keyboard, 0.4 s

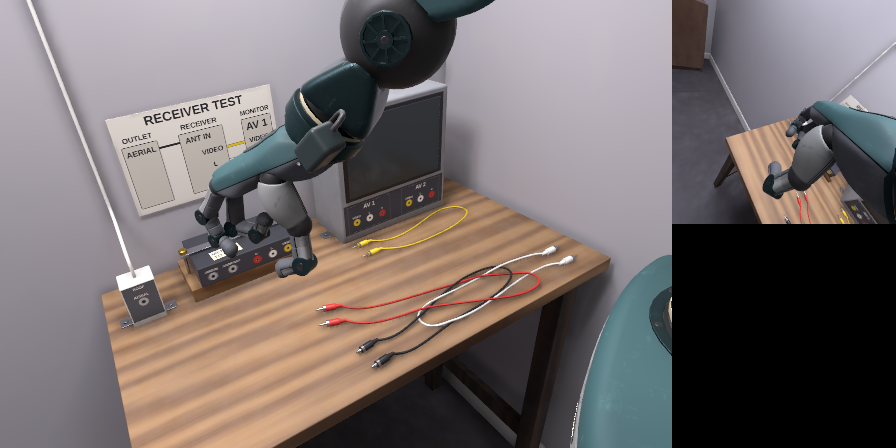R -94 245 341, -12 99 -12, -88 -5 48, 29, tips 17 15 110, 16 76 108, 6 44 74. Camera 568, -4 52 86, 100 8 0

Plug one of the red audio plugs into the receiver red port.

> d8 f50 w50 k4 e13 j4 x14 thumb 1 7 0 index 0 -3 0
